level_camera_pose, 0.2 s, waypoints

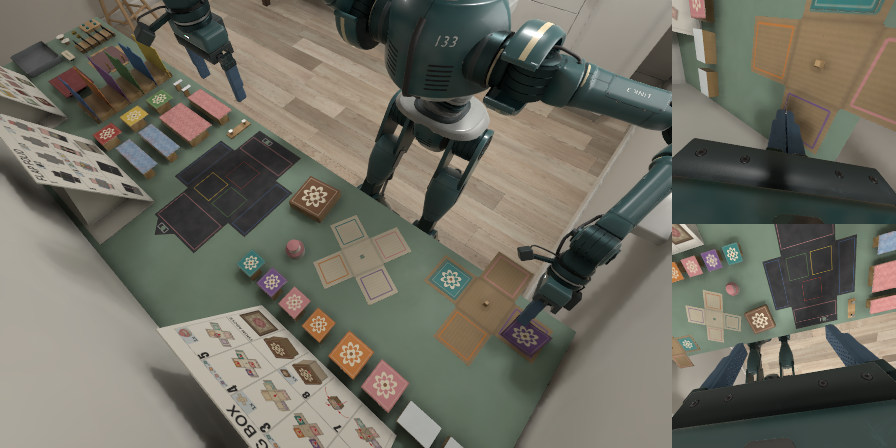R -268 424 582, 0 100 0, -74 0 67, 110. L 349 758 177, -39 81 -43, 56 58 59, 0. Base. Camera 1643, -7 87 49, 100 8 0
R433606396500600500426500567110 L587689294461581457556558559000 B500500500

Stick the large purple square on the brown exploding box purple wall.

L587690295
